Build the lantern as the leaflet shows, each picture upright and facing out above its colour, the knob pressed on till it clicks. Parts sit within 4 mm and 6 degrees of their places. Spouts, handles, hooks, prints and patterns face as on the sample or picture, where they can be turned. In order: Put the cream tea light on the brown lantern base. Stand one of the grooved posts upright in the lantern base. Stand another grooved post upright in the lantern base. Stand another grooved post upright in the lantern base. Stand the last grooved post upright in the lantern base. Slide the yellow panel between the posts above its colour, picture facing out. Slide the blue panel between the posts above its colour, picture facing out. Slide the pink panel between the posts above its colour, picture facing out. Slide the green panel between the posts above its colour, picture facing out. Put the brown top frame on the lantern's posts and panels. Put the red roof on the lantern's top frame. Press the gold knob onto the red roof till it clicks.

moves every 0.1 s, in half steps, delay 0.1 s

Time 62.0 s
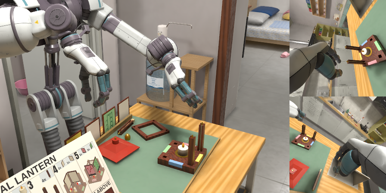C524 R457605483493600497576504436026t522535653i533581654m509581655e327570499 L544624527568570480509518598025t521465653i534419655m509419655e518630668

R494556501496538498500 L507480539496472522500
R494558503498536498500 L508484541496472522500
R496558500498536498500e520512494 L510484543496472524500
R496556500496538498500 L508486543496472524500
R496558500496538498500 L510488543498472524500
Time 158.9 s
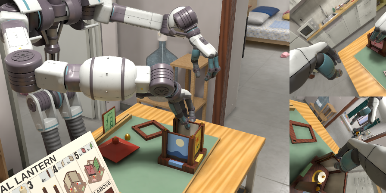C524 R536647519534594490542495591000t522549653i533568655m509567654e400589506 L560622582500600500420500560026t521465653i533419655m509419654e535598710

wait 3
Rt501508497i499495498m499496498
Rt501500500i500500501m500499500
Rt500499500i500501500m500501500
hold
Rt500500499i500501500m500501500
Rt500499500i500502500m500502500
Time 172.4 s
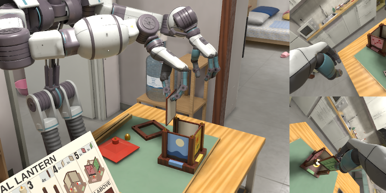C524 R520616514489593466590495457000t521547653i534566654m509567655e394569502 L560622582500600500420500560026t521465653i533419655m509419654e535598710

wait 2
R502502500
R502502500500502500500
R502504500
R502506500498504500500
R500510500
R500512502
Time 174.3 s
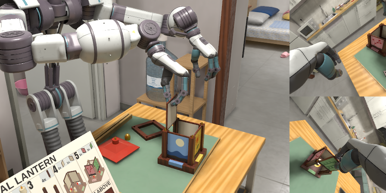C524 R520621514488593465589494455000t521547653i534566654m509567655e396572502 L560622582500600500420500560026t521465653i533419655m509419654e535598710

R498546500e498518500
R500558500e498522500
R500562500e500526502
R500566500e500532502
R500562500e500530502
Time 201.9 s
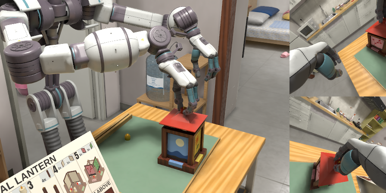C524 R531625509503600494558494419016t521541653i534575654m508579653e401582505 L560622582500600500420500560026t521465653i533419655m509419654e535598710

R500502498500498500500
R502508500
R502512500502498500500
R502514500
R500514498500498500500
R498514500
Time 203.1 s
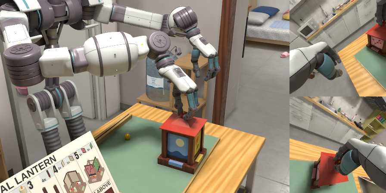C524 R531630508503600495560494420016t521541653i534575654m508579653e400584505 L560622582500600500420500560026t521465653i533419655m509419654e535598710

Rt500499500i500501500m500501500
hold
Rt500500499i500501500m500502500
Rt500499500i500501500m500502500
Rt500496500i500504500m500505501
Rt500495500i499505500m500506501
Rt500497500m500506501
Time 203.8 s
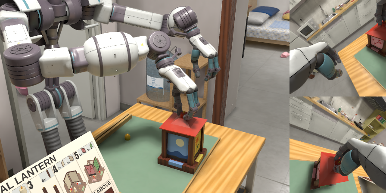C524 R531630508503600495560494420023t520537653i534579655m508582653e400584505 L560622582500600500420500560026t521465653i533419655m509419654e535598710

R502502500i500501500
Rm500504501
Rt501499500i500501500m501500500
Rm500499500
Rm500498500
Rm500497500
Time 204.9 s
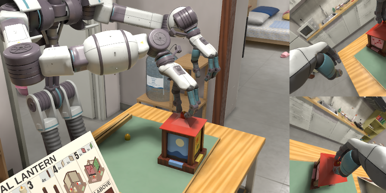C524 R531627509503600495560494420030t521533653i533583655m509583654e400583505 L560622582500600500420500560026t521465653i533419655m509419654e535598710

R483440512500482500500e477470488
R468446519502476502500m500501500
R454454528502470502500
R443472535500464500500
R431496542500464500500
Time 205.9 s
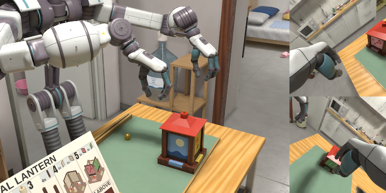C524 R504620526504600496593495465030t521533653i533583655m509584654e371579497 L560622582500600500420500560026t521465653i533419655m509419654e535598710

R439560539502464502500
R443566537502464502500
R445570535504464502500e440516501
R449574533504464502500e446514503
R454576528502464500500e454518504
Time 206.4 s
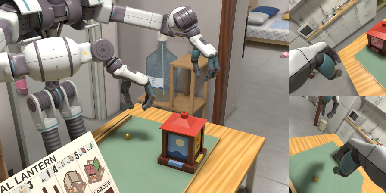C524 R488637536504600499600496497030t521533653i533583655m509584654e354585496 L560622582500600500420500560026t521465653i533419655m509419654e535598710

R460582526502462500500e464522505
R466584521502464502500e474522506
R473578516502466502500e486520505
R479570512500472500500e492518505
R487558507500478500500
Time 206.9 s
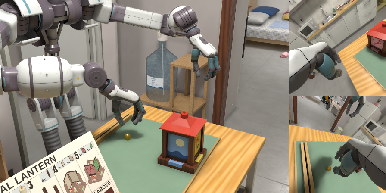C524 R479658542504600501595496530030t521533653i533583655m509584654e345590497 L560621582500600500420500560026t521465653i533419655m509419654e535598710

R494536505502486500500
R498520502502492500500
hold
hold
hold
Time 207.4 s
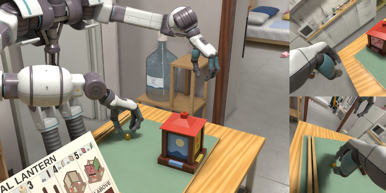C524 R477665543504600502592495539030t521533653i533583655m509584654e345593498 L560622582500600500420500560026t521465653i533419655m509419654e535598710

hold
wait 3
R500510500
R500522500500500502500
R500532502
R502534500
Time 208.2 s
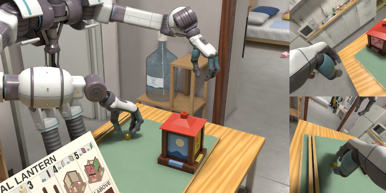C524 R477668543503600502592496539030t521533653i533583655m509584654e346594498 L560622582500600500420500560026t521465653i533419655m509419654e535598710

R500528500
R500518500498500500500
hold
hold
hold
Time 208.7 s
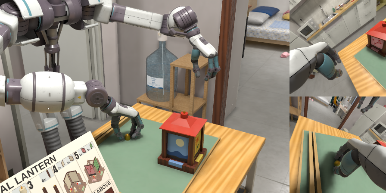C524 R478673543503600501592497539030t521533653i533583655m509584654e347597499 L559622582500600500420500560026t521465653i533419655m509419654e535598710

Rt500503500i500496499m500497500
Rt500504500i500494499m500496500
Ri500495500m500496500
R500502500t500504500i500497500m500496500
Rt500504500i500497500m500496500
Rt500505500i500496500m500496500
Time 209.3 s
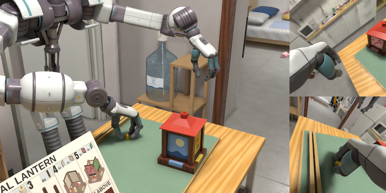C524 R477673543503600501592497539022t521535653i533577654m509579654e346597499 L559622582500600500420500560026t521465653i533419655m509419654e535598710

Rt500505500i500496500m500496500
Rt500506499i500496500m500496500
Rt500502499i500495500m500495500
Rt501506499i500499500m500499500
Rt501512497i500497498m500498498
Rt502518495i499496497m500496497
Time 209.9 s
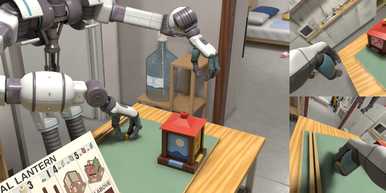C524 R477673543503600501592497539017t521536654i534572655m509574655e347597499 L560622582500600500420500560026t521465653i533419655m509419654e535598710

Rt502518495i499494498m500494497
hold
Rt501515496
Rm499493497
hold
R500498500
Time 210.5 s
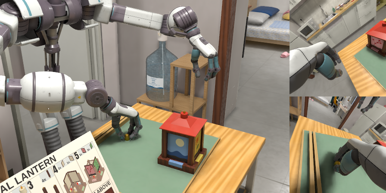C524 R477673543503600501592497539014t521539653i534573654m509575654e346597499 L560622582500600500420500560026t521465653i533419655m509419654e535598710

R500490500
R504474498500504500500
R508452495500510500500
R513432491500514500500e501472494
R523418486500520500500e509466493
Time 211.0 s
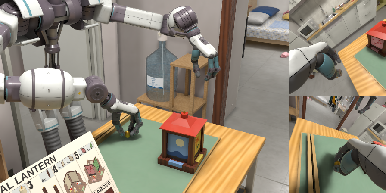C524 R478667542503600501593497536014t521539653i534573655m509575654e346595498 L560622582500600500420500560026t521465653i533419655m509419654e535598710

R536412479500524500500e519470492
R546412470500526500500e530474493
R555418463500528500500e540476495
R563422458500528500500e550476496
R568430456500528500500i498493497e558478497
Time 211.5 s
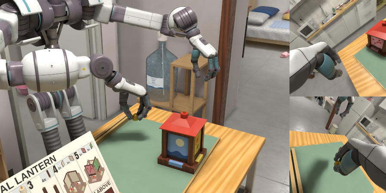C524 R488644535503600501599497514014t521539653i534573655m509575654e352587496 L560622582500600500420500560026t521465653i533419655m509419654e535598710

R570438452500528500500e564480498
R576440449498528500500e568480500
R578446449498528500500e573480504
R582454449498528500500e575482507
R583462445498528500500e577484511
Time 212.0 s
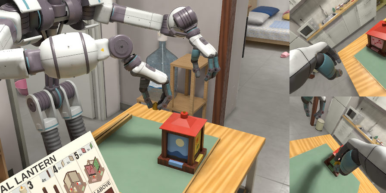C524 R508627522502600500599498488014t521539653i533573654m509575654e370581496 L560622582500600500420500560026t521465653i533419655m509419654e535599710

R580476447498526500500e573488514
R570488454498524498500e566492514
R555498463498518498500e551496514
R536504475498512498500
R519504486498506498500
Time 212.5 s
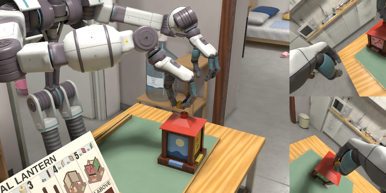C524 R528621510502600500594498465014t521539653i533573654m509575654e388578500 L560622582500600500420500560026t521465653i533419655m509419654e535598710

R506506495498502500500
hold
hold
hold
hold
hold
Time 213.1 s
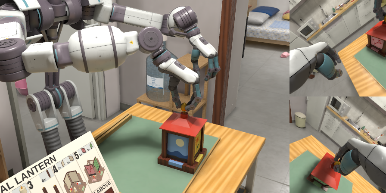C524 R530622508502600499593498463014t521539653i533573654m509575654e391578501 L560622582500600500420500560026t521465653i533419655m509419654e535598710

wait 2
R500502500498500498500
R500504500
R502508502
R502510502
R500512500
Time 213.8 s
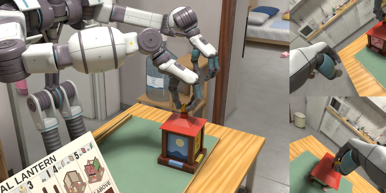C524 R531623508503600498593496463014t521539653i533573654m509575654e391579501 L560622582500600500420500560026t521465653i533419655m509419654e535598710

R500510500
R500508500
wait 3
R500502500t502518495i499491497m500491497
R500506500t503529490i498485495m499486494
R500510500t504535486i497482493m499484492
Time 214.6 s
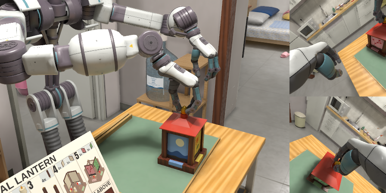C524 R531625508503600498593496463014t521539653i533573654m509574654e391580501 L560622582500600500420500560026t521465653i533419655m509419654e535598710

R500516500t504535486m499483492
R500522500t504535486
R500526500
R500532498t505536485i497484494m499484493
R500536498
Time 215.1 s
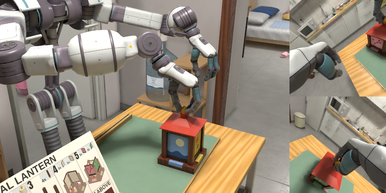C524 R530625508504600498593495463012t521540653i533572654m508574654e391581501 L559622583500600500420500560026t521465653i533419655m509419654e535598710

R500538498
R500540498500502502500
hold
hold
hold
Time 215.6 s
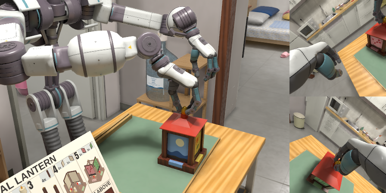C524 R530626508505600497592494462011t521542652i533572654m508575654e390582501 L559622583500600500420500560026t521465653i533419655m509419654e535599710

hold
R502520498
R502504498t504527490i498487495m500487495
R502502498t501509497i499495498m500495498e500490498
R500502498t500500499i499500500m500500499
Rt500500499i500501500m500501500
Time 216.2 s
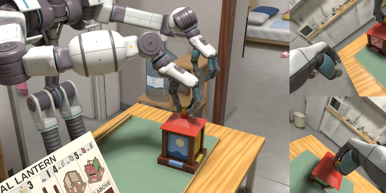C524 R531625508503600498593496462012t521541652i534572654m508575654e391581501 L560622582500600500420500560026t521465653i533419655m509419654e535599710

Ri500501500m500501500
R500502500t500501500i500501500m500501500
Rt500498500i500503500m500503500
Rt500494501i499509500m500507500
Rt501493501i499510500m501508501
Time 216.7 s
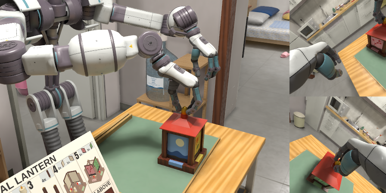C524 R530625508504600497592496462017t521538652i534575655m508578654e391580501 L560621582500600500420500560026t521465653i533419655m509419654e535598710

Rt501496501i500507500m501505501
Ri500501500m501500500
hold
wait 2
R500504500
R500506500
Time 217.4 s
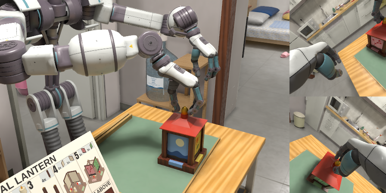C524 R531625508504600498592496462030t521533653i533583654m509583654e391580501 L560621582500600500420500560026t521465653i533419655m509419654e535598710

hold
hold
hold
R500498498
R500488498
R500474500
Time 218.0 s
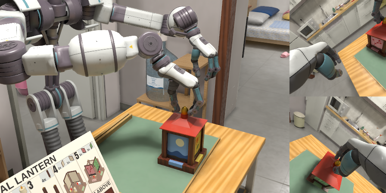C524 R531625508503600498592496462030t521533653i533583654m509583654e391580501 L560621582500600500420500560026t521465653i533419655m509419654e535598710

R498462500t500498500i500502500m500502500
R490448497t500495500i500506500m500505500
R479438492t500491500i500509500m500509500
R463440485t500489500i500511500m500511500e467470491
R446452479t500489500i500510500m500511500e451474486
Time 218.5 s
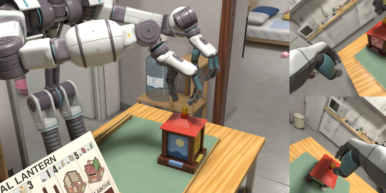C524 R528613507504600497592496462039t521528653i533588654m509588654e389576500 L560621582500600500420500560026t521465653i533419655m509419654e535598710

R429466470e434484484
R421486467e424496485
R425490468e427498488
R437494473e437498491
R456500482
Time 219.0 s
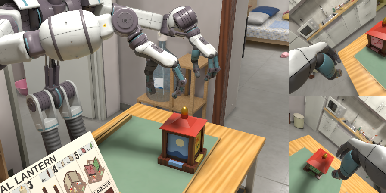C524 R510605500504600497592495462060t521518653i533598654m509598654e371572496 L559621582500600500420500560026t521465653i533419655m509419654e535598710

R475500490
R492498495
R498500500
hold
hold
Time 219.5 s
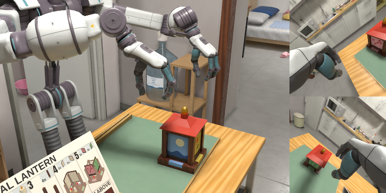C524 R504605497504600498592496462060t521518653i533598654m509599654e365572495 L560622582500600500420500560026t521465653i533419655m509419654e535598710

hold
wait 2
R500500500
R500498500
hold
hold
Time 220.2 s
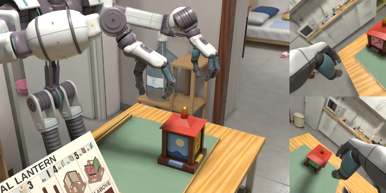C524 R503604497503600498592496462060t521518653i533598654m509599654e365572495 L560622582500600500420500560026t521465653i533419655m509419654e535599710

hold
hold
hold
hold
hold
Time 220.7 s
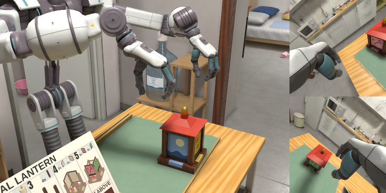C524 R503604497503600498592496462060t521518653i533598654m509599654e365572495 L560622582500600500420500560026t521465653i533419655m509419654e535599710

hold
hold
hold
hold
hold
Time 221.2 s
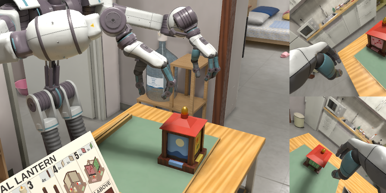C524 R503604497503600498592496462060t521518653i533598654m509599654e365572495 L560622582500600500420500560026t521465653i533419655m509419654e535599710

done
